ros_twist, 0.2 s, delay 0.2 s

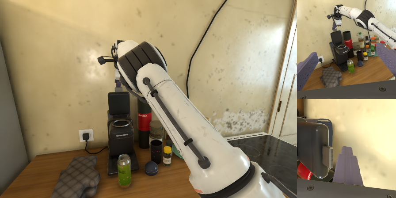R 649 -628 1326, 58 -45 -67, 43 -53 73, 0. L 268 85 1427, 31 -95 -9, -95 -31 -3, 128. Camera 119 -80 1428, 51 -83 -23, -85 -52 0

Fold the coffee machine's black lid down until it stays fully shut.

right_twist: {linear: {x: -0.095, y: 0.086, z: -0.028}, angular: {x: 0.11, y: 0.19, z: 0.04}}
right_gripper: {position: 0.000}
left_twist: {linear: {x: 0.000, y: 0.000, z: 0.000}, angular: {x: 0.00, y: 0.00, z: 0.00}}
left_gripper: {position: 0.128}
